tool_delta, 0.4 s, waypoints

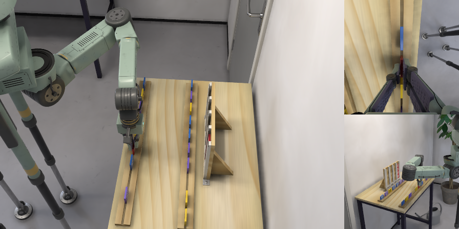R -141 1104 750, 0 100 0, -100 0 7, 5. Base. Camera 1156, 0 78 63, 100 0 0

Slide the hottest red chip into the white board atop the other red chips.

R501498447500500480495 B500500500
